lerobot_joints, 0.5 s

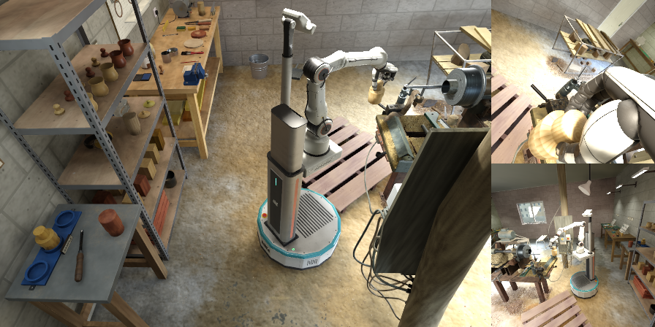R joints 3 -17 121 2 40 -31, 553 20 356, 10 -1 -100, 98 15 10, 46, tips 21 31 176, 34 100 178, 8 98 178, -14 61 80, -31 59 73. Torso joints 574. Base. Camera -956 -906 1387, 35 60 -72, 83 -55 -5
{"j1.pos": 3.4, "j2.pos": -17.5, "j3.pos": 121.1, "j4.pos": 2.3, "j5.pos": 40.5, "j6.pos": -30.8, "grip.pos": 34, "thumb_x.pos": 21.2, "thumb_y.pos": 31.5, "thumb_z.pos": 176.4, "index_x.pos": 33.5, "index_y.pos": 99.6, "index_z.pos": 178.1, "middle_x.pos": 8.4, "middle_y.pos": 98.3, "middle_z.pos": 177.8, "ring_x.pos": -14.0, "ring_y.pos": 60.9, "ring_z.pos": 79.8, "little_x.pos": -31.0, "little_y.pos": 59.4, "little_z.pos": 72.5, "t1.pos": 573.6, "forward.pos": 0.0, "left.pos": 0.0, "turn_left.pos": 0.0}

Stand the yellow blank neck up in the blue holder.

{"j1.pos": 3.2, "j2.pos": -16.7, "j3.pos": 120.1, "j4.pos": 1.5, "j5.pos": 42.1, "j6.pos": -30.8, "grip.pos": 23, "thumb_x.pos": 22.8, "thumb_y.pos": 60.1, "thumb_z.pos": 168.6, "index_x.pos": 31.7, "index_y.pos": 85.4, "index_z.pos": 174.8, "middle_x.pos": 8.9, "middle_y.pos": 84.3, "middle_z.pos": 173.5, "ring_x.pos": -14.2, "ring_y.pos": 61.3, "ring_z.pos": 79.6, "little_x.pos": -30.4, "little_y.pos": 59.4, "little_z.pos": 72.5, "t1.pos": 573.7, "forward.pos": 0.0, "left.pos": 0.0, "turn_left.pos": 0.0}
